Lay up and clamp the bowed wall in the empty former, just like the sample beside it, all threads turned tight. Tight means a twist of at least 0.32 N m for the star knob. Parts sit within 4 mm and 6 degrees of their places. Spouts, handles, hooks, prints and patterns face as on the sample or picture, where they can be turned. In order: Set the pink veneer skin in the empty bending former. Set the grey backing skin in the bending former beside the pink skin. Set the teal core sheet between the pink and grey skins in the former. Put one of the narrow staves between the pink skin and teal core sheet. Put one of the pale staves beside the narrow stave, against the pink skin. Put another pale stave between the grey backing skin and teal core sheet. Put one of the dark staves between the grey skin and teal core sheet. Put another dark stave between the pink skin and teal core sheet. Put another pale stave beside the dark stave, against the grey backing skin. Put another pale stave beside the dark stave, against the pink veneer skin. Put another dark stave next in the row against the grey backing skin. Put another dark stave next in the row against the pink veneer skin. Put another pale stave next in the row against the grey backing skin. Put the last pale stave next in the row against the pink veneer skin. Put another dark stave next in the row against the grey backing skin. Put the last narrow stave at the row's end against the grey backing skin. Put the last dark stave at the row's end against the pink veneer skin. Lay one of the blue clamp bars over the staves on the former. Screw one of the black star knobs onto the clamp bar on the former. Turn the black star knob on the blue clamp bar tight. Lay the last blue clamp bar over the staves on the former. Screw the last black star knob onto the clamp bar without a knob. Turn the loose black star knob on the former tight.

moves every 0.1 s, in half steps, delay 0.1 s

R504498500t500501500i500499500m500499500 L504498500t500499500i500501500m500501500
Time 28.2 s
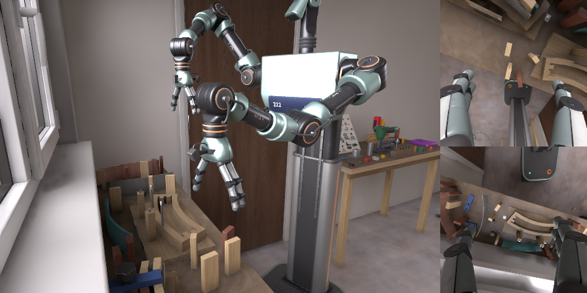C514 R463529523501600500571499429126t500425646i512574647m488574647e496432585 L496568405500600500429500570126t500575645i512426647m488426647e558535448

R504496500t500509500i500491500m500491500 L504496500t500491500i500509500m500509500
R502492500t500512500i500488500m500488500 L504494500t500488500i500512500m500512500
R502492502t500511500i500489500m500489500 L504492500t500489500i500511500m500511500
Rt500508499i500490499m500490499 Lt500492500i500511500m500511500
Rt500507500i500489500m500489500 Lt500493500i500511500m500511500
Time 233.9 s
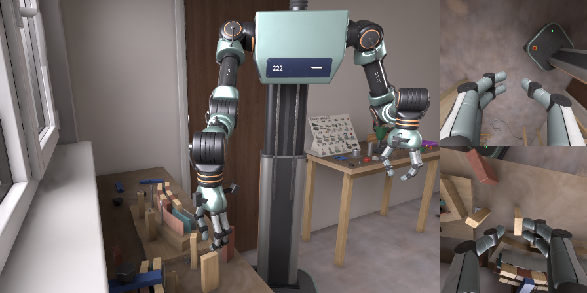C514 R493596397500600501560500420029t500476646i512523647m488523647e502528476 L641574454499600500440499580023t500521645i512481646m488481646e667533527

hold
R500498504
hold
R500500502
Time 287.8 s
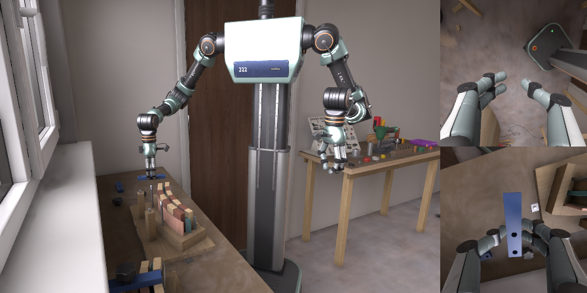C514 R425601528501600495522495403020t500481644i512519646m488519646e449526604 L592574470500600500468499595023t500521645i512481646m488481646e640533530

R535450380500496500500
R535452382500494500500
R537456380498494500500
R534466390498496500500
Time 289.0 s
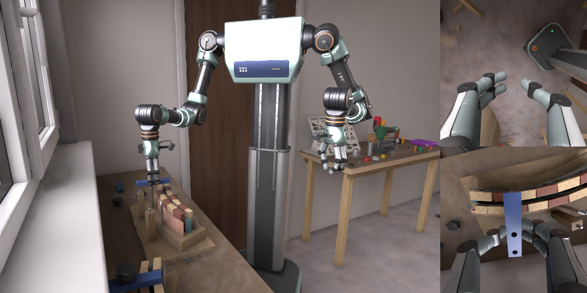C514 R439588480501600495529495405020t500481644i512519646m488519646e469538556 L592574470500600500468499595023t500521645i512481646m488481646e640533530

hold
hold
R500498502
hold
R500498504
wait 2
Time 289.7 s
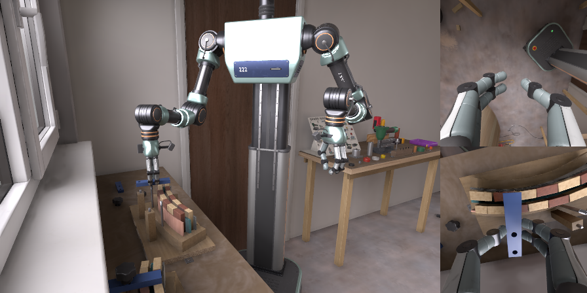C514 R439588480502600495529495405020t500481644i512519646m488519646e469538556 L592574469500600501467499595023t500521645i512481646m488481646e640533530

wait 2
R502502502500498500500
R502504504
R502504504
R500504502
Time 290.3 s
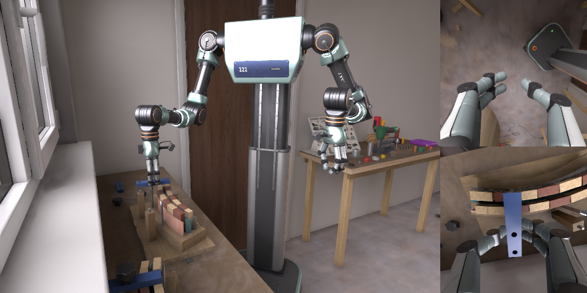C514 R439589481502600495530495405020t500481644i512519646m488519646e469538556 L592574469500600501468499595023t500521645i512481646m488481646e640533530

R500508502
R500510502
R502510502
R502510502
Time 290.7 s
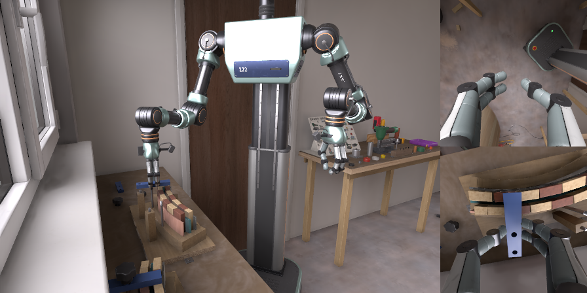C514 R439590481502600495530495405020t500481644i512519646m488519646e470538556 L592574470500600501468499595023t500521645i512481646m488481646e640533530

R500508502500498500500
R500508502500494500500
R500504500500498500500
R502502500500508500500
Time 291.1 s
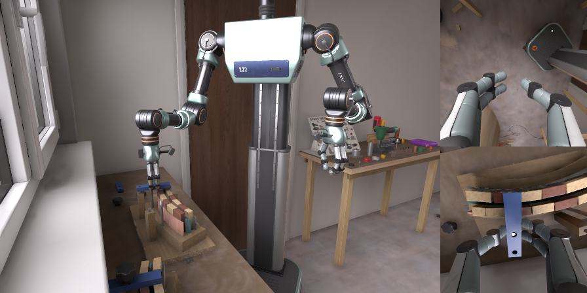C514 R439593481502600495532495405020t500481644i512519646m488519646e470538556 L592574469500600501468499595023t500521645i512481646m488481646e640533530

R502502500
R500504502500500500500t500515494i500490497m500488496
R500508502
R500498502500500500500
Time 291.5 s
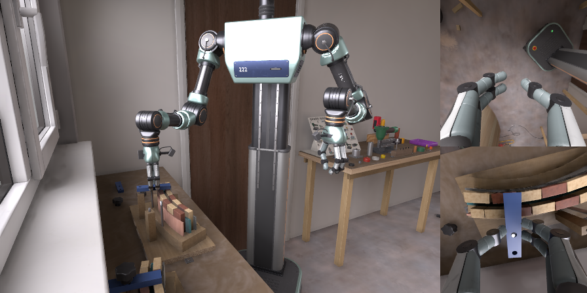C514 R439593481502600496529495404020t500481644i512519646m488518646e470538556 L592574470500600500468499595023t500521645i512481646m488481646e640533530

hold
R500498500500500500500
hold
R500498502
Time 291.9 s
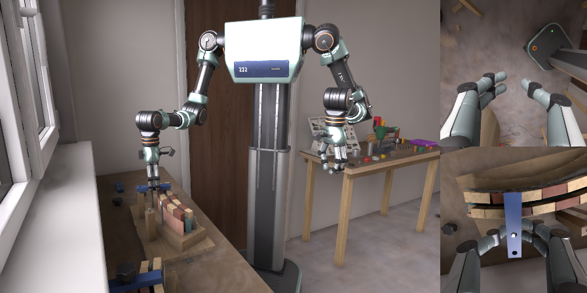C514 R439593481502600496529496404020t500481644i512519646m488518646e470538556 L592574469500600501467499595023t500521645i512481646m488481646e640533530

hold
R500500502500498500500
R500502502500496500500
R500504502
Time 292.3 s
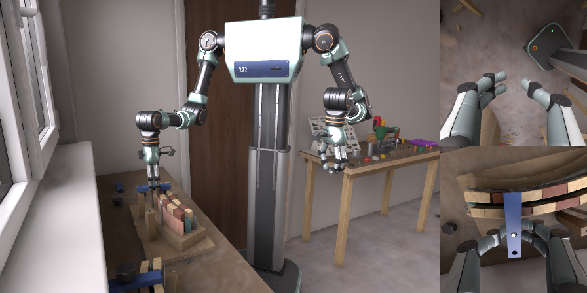C514 R439593481501600496530495405020t500481644i512519646m488518646e470538556 L592574470500600501467499595023t500521645i512481646m488481646e640533530

R500510502
R500498502
hold
hold
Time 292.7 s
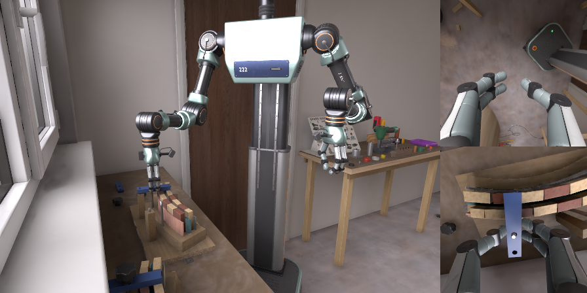C514 R439594481502600496531496405020t500481644i512519646m488519646e470538556 L592574469500600501468499595023t500521645i512481646m488481646e640533530

hold
hold
hold
hold
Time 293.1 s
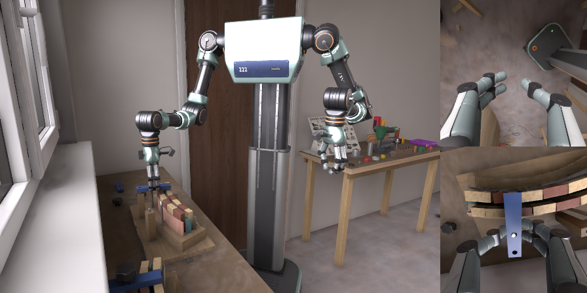C514 R439593481502600496531495405020t500481644i512519646m488519646e470538556 L592574470500600501468499595023t500521645i512481646m488481646e640533530

R500498504
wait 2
R502500504
R502502504
R500506502
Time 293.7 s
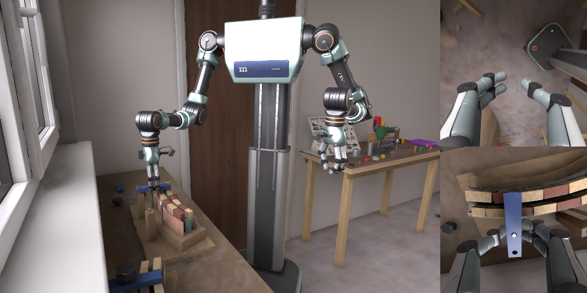C514 R439594481502600496531495405020t500481644i512519646m488519646e470539556 L592574469500600501467499595023t500521645i512481646m488481646e640533530

R500506502
R500506502
hold
R502500502
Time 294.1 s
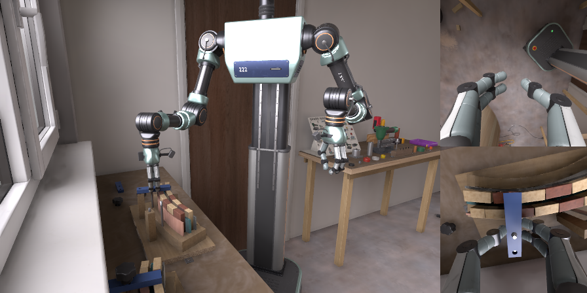C514 R438595481502600496531495405020t500481644i512519646m488519646e470539557 L592574469500600501468499595023t500521645i512481646m488481646e640533530

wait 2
R500500502t500513495i500491498m500489496
Rt500506498i500496499m500495498
Rt500499500i500501500m500501500
Rt500498500i500502500m500502500
Rt500497500i500503500m500502500
Ri500502500
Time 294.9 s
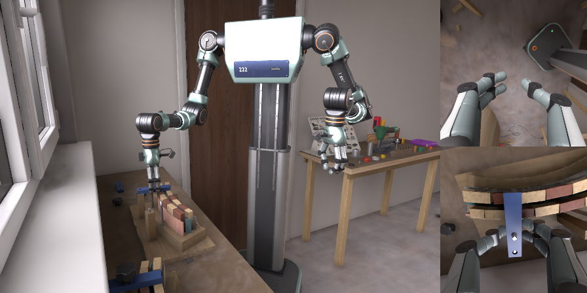C514 R439595481502600496531495405024t500479644i512521646m488521646e470539556 L592574470500600501468499595023t500521645i512481646m488481646e640533530

Rt500499500m500501500
Rt500499500m500502500
Rt500498500
Rt500498500i500501500
Rt500498501
Rt500497501i500503500m500503500
R500486502t500491501i500509501m500509501
R500468504i500509500m500509500
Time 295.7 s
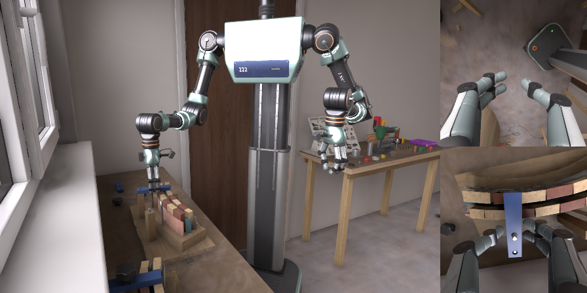C514 R439595481502600496531495405033t500475645i512524646m488524646e470539556 L592574469500600501468499595023t500521645i512481646m488481646e640533530

R495456510500496500500
R491456521500492500500t500497500i500503500m500503500
R477470545500484500500
R462490572502476502500
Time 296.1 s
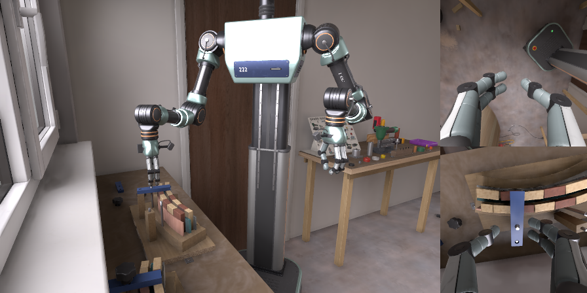C514 R437587484501600496535495406048t500467646i512532646m488532646e468538558 L592574469500600501468499595023t500521645i512481646m488481646e640533530

R446520593502466502500
R440544607502460500500
R437566613504460500500
R442578609504462502500
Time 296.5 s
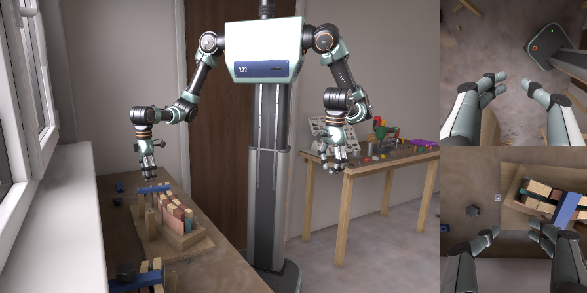C514 R426593503502600497556497417048t500467646i512532647m488532647e458536575 L592574470500600501468499595023t500521645i512481646m488481646e640533530

R446582601502464502500
R450576593502466502500
R460560574502474502500
R473542551500482502500
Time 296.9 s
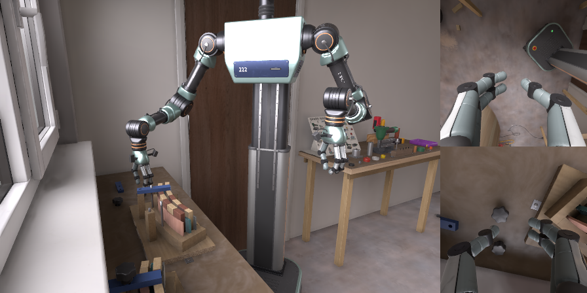C514 R415609523501600500575499434048t500467646i512532647m488532647e451531590 L592574470500600501468499595023t500521645i512481646m488481646e640533530

R487520525500490502500
hold
R502498504
hold
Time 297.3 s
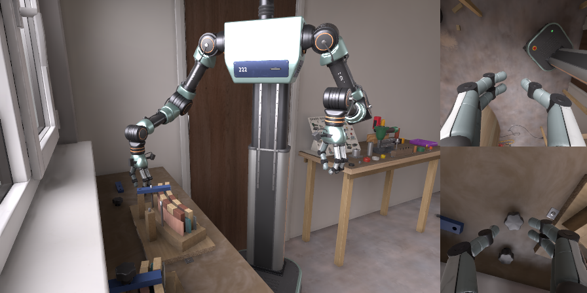C514 R412613528500600500579500439048t500467646i512532647m488532647e450530593 L592574470500600501467499595023t500521645i512481646m488481646e640533530

R502498502
R502504500
R504510500
R504522502
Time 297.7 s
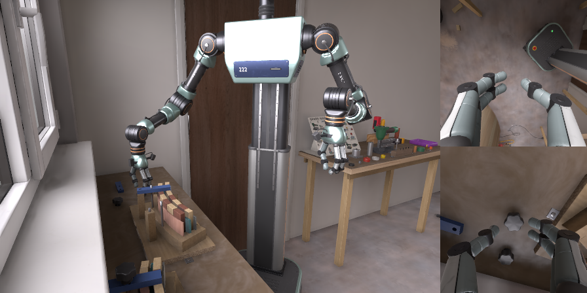C514 R412614528500600500579500438048t500467646i512532647m488532647e450530593 L592574470500600501468499595023t500521645i512481646m488481646e640533530

R502532502t500502500i500498500m500498500
R502532502t500504499
R502524500t500501500i500499500m500499500
R500512500i500499500m500499500
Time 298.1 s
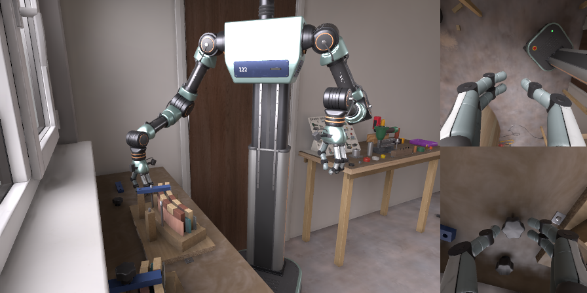C514 R413620528500600500579500439045t500469645i512531647m488531647e452532590 L592574469500600501467499595023t500521645i512481646m488481646e640533530

Rt500499500
hold
Rt500502500i500498500m500498500
Rt500505500i500495500m500495500
Ri500495500m500495500
Rt500505500i500495500m500495500
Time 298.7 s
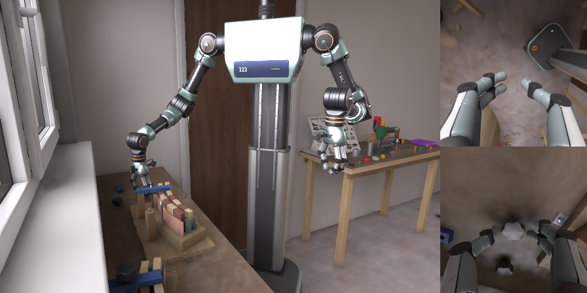C514 R413621528500600500579500438042t500470645i512529647m488529647e453533589 L592574470500600501468499595023t500521645i512481646m488481646e640533530

R502498502t500505500i500495500m500495500
Rt500505500i500495500m500495500
Rt500499500i500495500m500498500
Rt500507498i500495498m500495498
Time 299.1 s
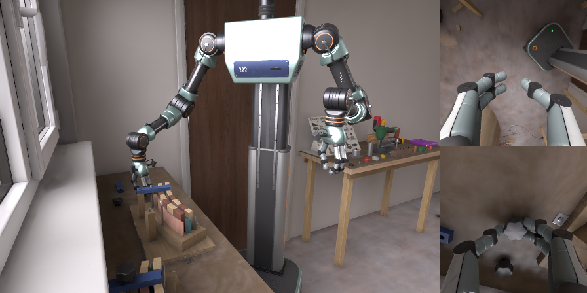C514 R413621528500600500579500438032t500475646i512524647m488524647e453533589 L592574470500600501468499595023t500521645i512481646m488481646e640533530

Rt500517494i500488496m500487496
Rt500527489i500482493m500481493
Rt500527488i500481493m500481493
Ri500480493m500479493
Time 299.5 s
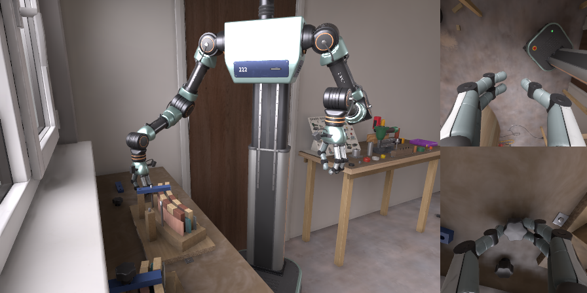C514 R413621528500600500579500438029t500477645i512522646m488523646e453533589 L592574469500600501467499595023t500521645i512481646m488481646e640533530

Rt500525489
hold
hold
R502482498500498500500
R504466492500492500500
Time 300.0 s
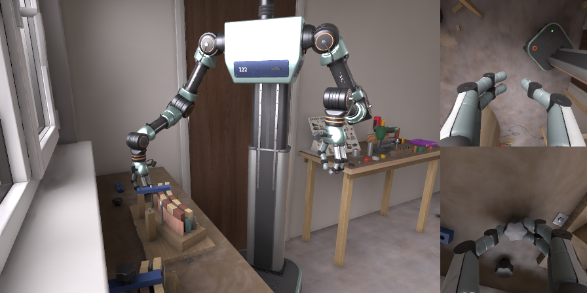C514 R413621528500600500579500438028t500477645i512522646m488523646e453533589 L592574470500600501467499595023t500521645i512481646m488481646e640533530

R513446475500476500500
R525434455500456500500
R536422432500438500500
R545416416500424500500
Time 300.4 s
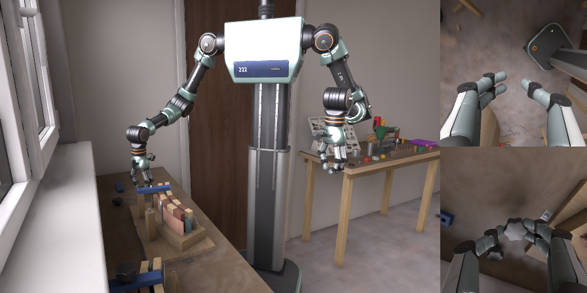C514 R415612523500600500588500452028t500477645i512522646m488523646e452532590 L592574470500600501468499595023t500521645i512481646m488481646e640533530

R550412405500416500500
R550416405500414500500
R552422401500410498500
R552430401500408498500
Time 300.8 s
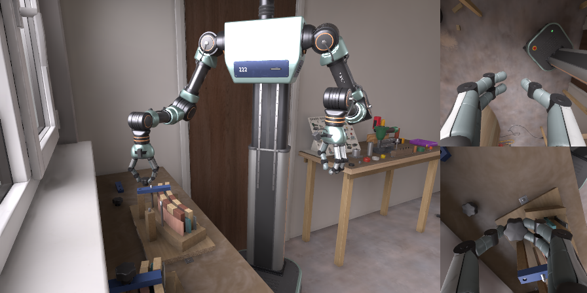C514 R424595505500600500600500506028t500477645i512522646m488523646e456536578 L592574469500600501468499595023t500521645i512481646m488481646e640533530

R547446409502416500500
R540466424502428502500
R531486442500444500500
R520504463500464500500
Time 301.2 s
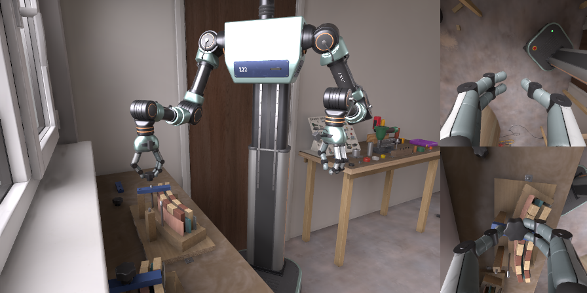C514 R434584486500600500579500561028t500477645i512522646m488523646e465537558 L592574469500600501468499595023t500521645i512481646m488481646e640533530

R509508484498484500500
R502502498498494500500
hold
hold
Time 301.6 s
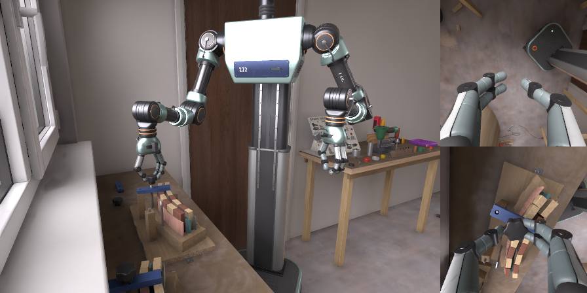C514 R437585480500600500568500573028t500477645i512522646m488523646e468537553 L592574469500600501468499595023t500521645i512481646m488481646e640533530

R500500502500498500500
R498502498502488496500
R496504496502476494500
R496504498502480496500
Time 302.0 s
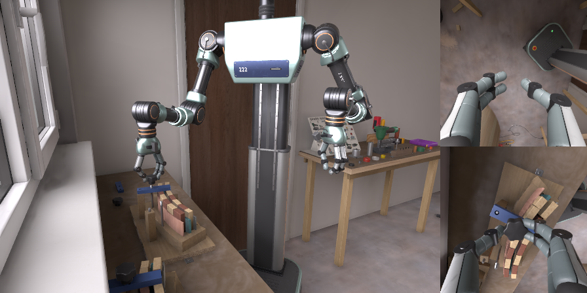C514 R437585480501600501565499576028t500477645i512522646m488523646e468537552 L592574470500600501468499595023t500521645i512481646m488481646e640533530

R498504500
R500506502500498500500
R500508502
R500510504
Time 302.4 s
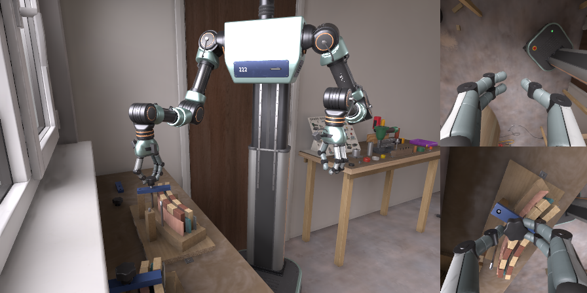C514 R436587480503600502558497581028t500477645i512522646m488523646e467536551 L592574469500600501467499595023t500521645i512481646m488481646e640533530

R500508502
R502506502
hold
R500502502
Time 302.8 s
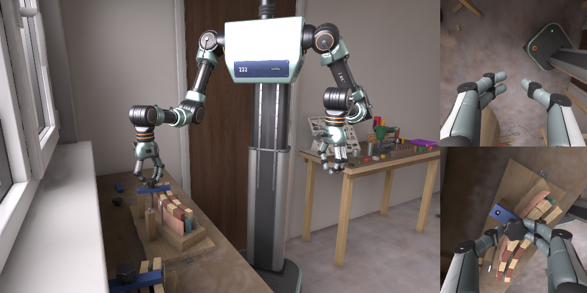C514 R436588480503600502558497581028t500478644i512523646m488523646e467536551 L592574470500600501468499595023t500521645i512481646m488481646e640533530

hold
hold
R500502502500544500500
R500502504500588500500
R500502506498610500500
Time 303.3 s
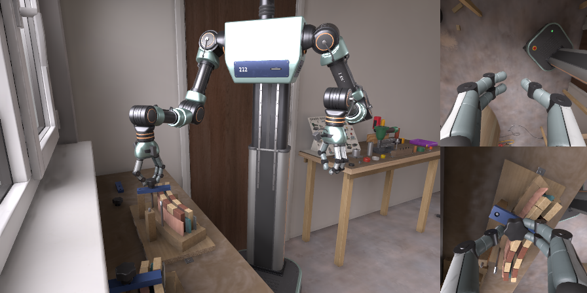C514 R436588480503600501572497569028t500478644i512523646m488523646e467536551 L592574470500600501468499595023t500521645i512481646m488481646e640533530

R500502506498612500500
R500502506500614500500
R502502506500614498500
R502502506500614500500
